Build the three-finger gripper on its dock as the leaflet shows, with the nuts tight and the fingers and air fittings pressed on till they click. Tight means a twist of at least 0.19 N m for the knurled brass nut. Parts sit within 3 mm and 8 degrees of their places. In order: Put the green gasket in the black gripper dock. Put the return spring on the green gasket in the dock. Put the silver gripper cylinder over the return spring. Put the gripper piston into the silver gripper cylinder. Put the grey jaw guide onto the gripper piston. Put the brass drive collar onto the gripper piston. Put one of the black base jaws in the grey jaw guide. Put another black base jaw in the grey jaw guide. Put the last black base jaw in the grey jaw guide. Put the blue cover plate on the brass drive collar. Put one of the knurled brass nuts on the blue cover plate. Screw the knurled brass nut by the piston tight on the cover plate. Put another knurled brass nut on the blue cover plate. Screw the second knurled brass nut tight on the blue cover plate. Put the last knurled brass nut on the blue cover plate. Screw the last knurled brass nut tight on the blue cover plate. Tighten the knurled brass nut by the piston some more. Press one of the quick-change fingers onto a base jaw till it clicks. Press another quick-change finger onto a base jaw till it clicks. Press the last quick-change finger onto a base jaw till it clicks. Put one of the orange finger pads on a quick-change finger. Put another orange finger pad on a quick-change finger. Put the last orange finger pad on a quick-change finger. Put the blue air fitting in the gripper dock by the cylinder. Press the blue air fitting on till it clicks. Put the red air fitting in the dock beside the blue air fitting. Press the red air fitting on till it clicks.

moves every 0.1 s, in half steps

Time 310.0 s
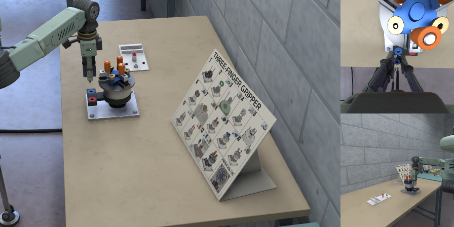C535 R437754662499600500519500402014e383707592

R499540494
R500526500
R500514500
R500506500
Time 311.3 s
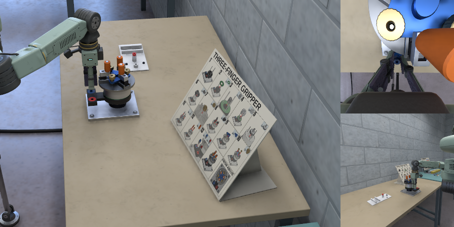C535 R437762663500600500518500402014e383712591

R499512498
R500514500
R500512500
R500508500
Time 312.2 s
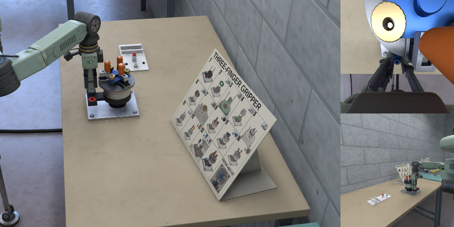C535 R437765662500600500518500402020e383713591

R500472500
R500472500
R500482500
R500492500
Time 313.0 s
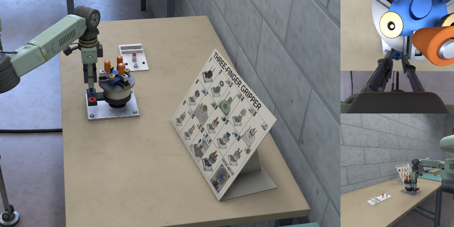C535 R437759662500600500518500402020e383710591

hold
hold
hold
hold
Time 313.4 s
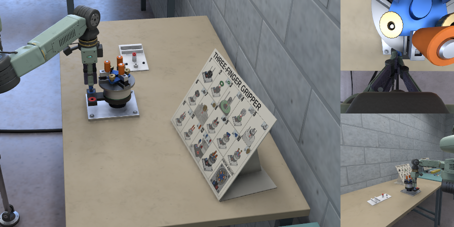C535 R437759662500600500518500402000e383710591

R500502500
R500506500
R500510500
R500514500
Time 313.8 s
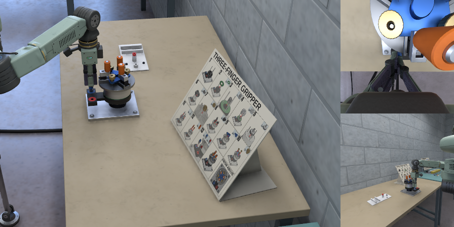C535 R437761662500600500518500402000e383711591

R500516500
R500518500
R500522500
R500524500
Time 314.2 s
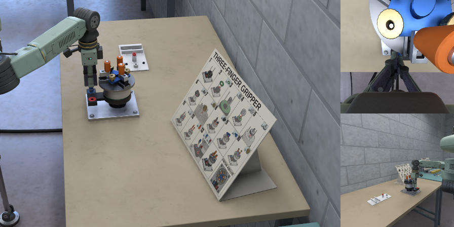C535 R437761662500600500518500402000e383711591

R500524500
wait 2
R500514500
R500506500
R500498500
R500492500500500500517
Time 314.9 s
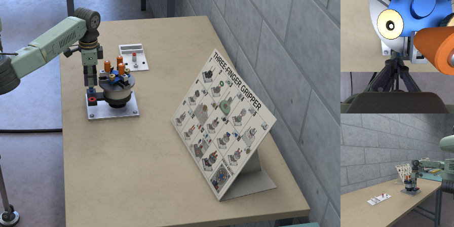C535 R437761662500600500518500402000e383711591

R500490500
hold
hold
hold
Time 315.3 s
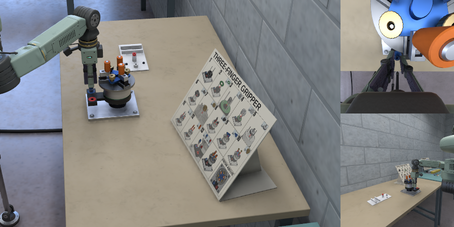C535 R437760662500600500518500402017e383711591

hold
R500502500
R500510500
R500518500
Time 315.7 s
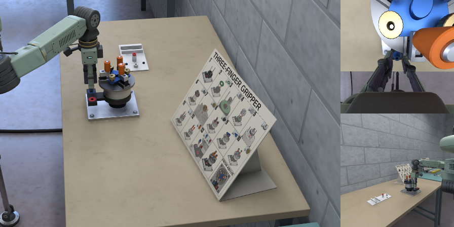C535 R437761662500600500518500402023e383711591

R500518500
R500512500
hold
hold
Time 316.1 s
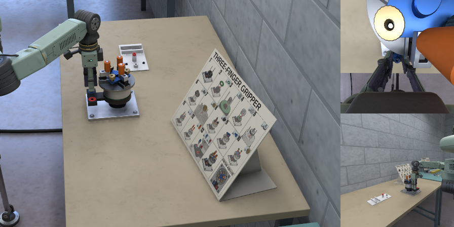C535 R437763662500600500518500402023e383712591

R500500500500500500485
hold
hold
hold
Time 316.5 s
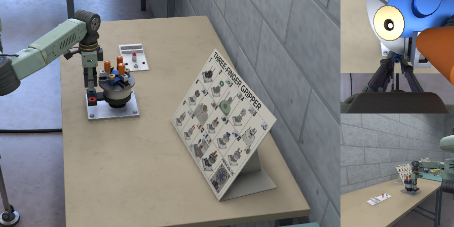C535 R437763662500600500518500402014e383712591

hold
hold
R500500500500500500494
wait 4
R500498500
R500496500
R500494500
hold
hold
R500496500
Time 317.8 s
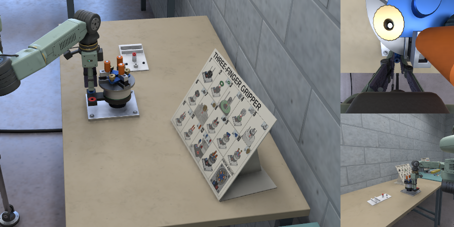C535 R437763662500600500518500402013e383712591

R500498500500500500510
R500498500500500500508
hold
hold
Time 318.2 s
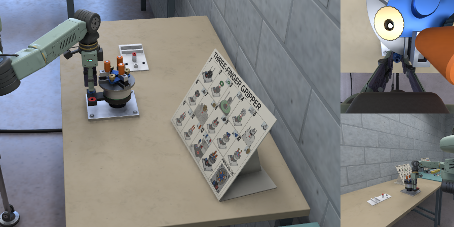C535 R437763662500600500518500402021e383712591

hold
R500500500
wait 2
R500492500
R500484500
R500476500
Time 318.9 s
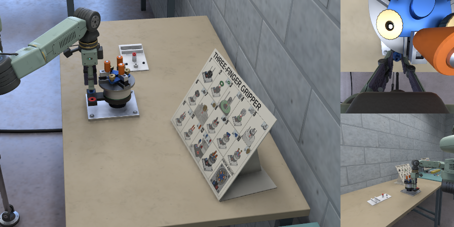C535 R437761662500600500518500402021e383712591

R500470500
R500454500
R499438503
R501420506e499454513
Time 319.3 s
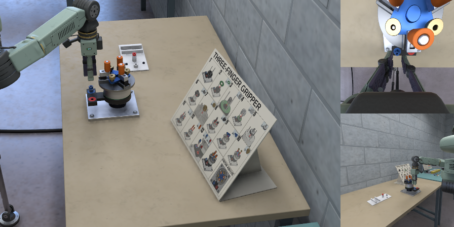C535 R437750663500600500518500402021e383707592

R500418515500500500514
R502444551
R503484588
R504514611
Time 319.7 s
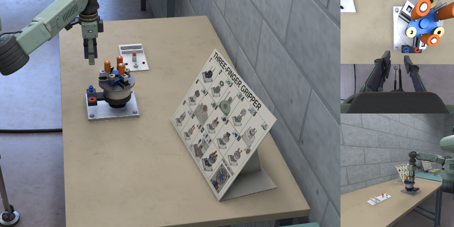C535 R438741675500600500518500402035e389699598

R504524611
R507526612e572478567
R515528611e581498572
R524530607502502499500e589524575
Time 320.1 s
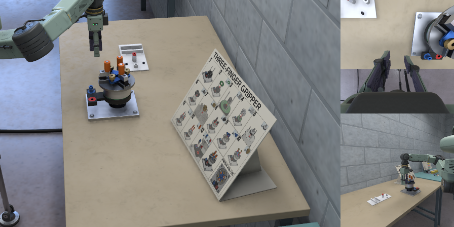C535 R440746697500600499518499402035e405695612

R534532605
R545532600
R554530596
R564530590
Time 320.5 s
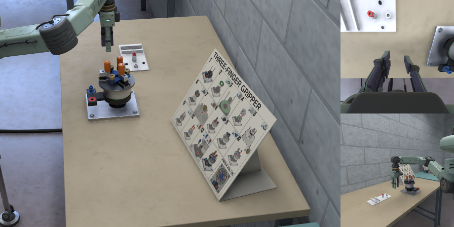C535 R449752718499600500518500402035e420699630

R575530583
R579532579
R581532577
R569532566
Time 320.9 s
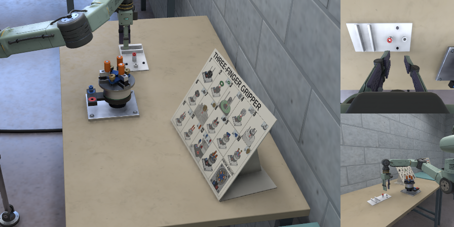C535 R464758734499600500518500402035e430703649

R558530554
R541532535
R523530518
R511524506
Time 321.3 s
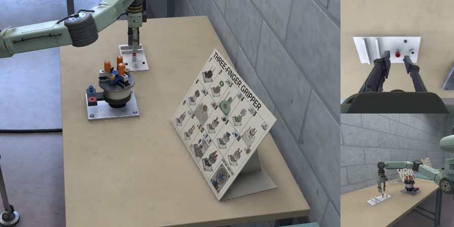C535 R471764741499600500518500402035e433708659

R505514502
hold
hold
hold
R497522497500496500500
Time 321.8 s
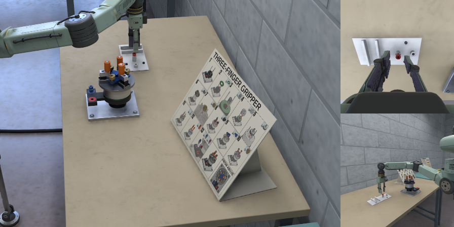C535 R472766741500600500518500402035e433708659

R495542493500492500500
R496544495
R499526498
R498514501
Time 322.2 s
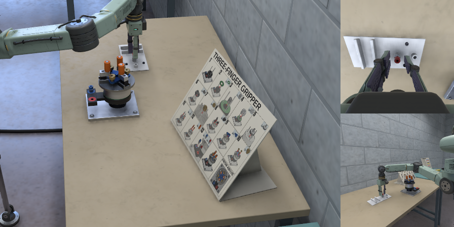C535 R471773740500600500521500402035e434712658

R500508500
hold
hold
R500500500500498500473
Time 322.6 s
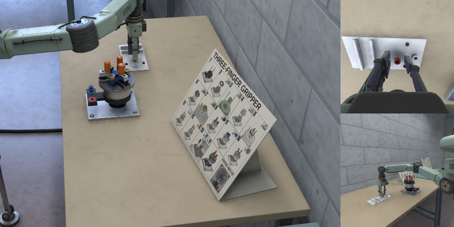C535 R471774740500600500521500402035e434712657

hold
R500500500500500500500
hold
hold
